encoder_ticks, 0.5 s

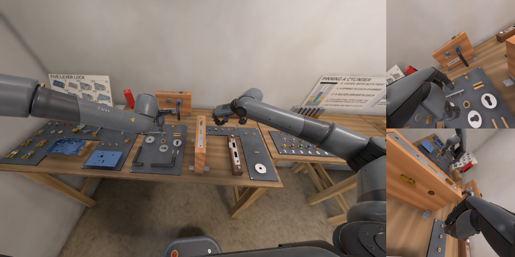R joints 49 67 -52 107 76 -49 -17, 626 -188 145, 21 -11 -97, 49 87 0, 0, tips 17 39 124, 24 55 125, 6 56 125, -13 40 63. L joints 110 58 -124 116 53 -48 106, 608 120 164, 0 0 -100, -99 -12 0, 25, tips 17 -18 123, 26 -75 125, 6 -44 74, -13 -40 67. Torso joints 705. Base. Camera 131 -6 613, 70 -5 -71, -7 -100 0
2605,2811,1452,3262,2912,1493,1851,0,17,39,124,24,55,125,6,56,125,-13,40,63,3302,2713,634,3369,2654,1498,3250,25,17,-18,123,26,-75,125,6,-44,74,-13,-40,67,705,0,0,2048

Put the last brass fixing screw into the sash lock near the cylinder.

2596,2919,1526,3479,3007,1444,1851,0,17,43,123,24,53,125,6,54,124,-13,40,64,3302,2713,634,3368,2654,1498,3250,26,17,-18,123,26,-75,125,6,-44,75,-13,-40,67,705,0,0,2048
